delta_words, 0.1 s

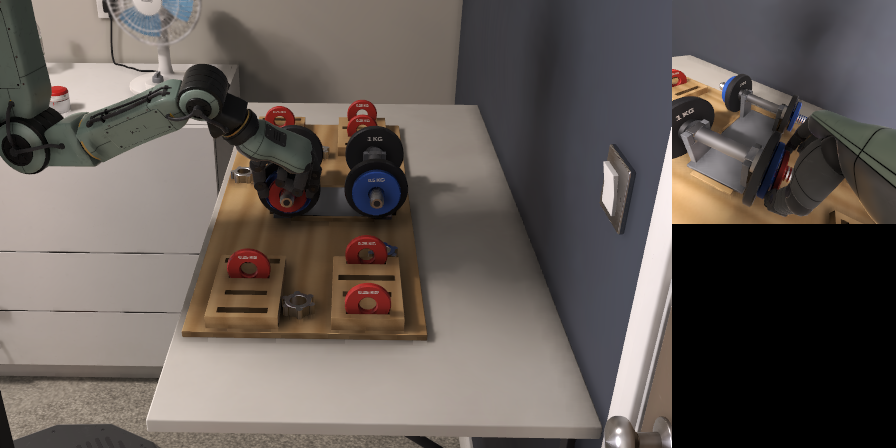R -82 641 1297, 0 95 31, 100 0 -2, 42, tips 19 14 149, 19 95 150, 8 54 76, -13 52 68. Base. Camera 738, 0 48 88, 100 -1 0

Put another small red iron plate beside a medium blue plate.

R up 1 tipaway 0 close 14t500503500i500497500m500500500r500500500
